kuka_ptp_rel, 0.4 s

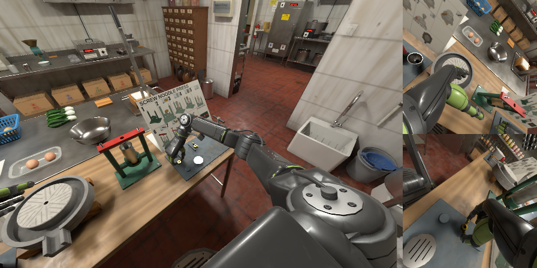R joints 56 30 -56 62 94 -84 -83, 516 -163 26, 0 0 -100, -25 97 0, 27, tips 15 13 124, 16 66 125, 6 44 70, -10 40 62, -21 39 55. L joints 21 55 1 129 60 -84 118, 470 258 269, 44 -77 -46, -57 -64 51, 96, tips 15 12 123, 21 -106 124, 4 -106 125, -13 -107 122, -28 -104 102. Torso joints 439. Base. Camera 93 -43 606, 62 -39 -68, -53 -85 0

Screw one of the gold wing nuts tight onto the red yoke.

R: PTP_REL {A1 0.19, A2 0.71, A3 0.20, A4 1.64, A5 -0.02, A6 -0.19, A7 1.59}
R: GRIP(11.1)
R: SET_middle({middle_x 0.0, middle_y 0.1, middle_z -3.5})
R: SET_ring({ring_x 0.1, ring_y 0.8, ring_z -3.0})
R: SET_little({little_x -0.8, little_y 0.8, little_z -2.7})
L: PTP_REL {A1 -0.05, A2 0.02, A3 0.06, A4 0.09, A5 0.01, A6 -0.02, A7 0.05}
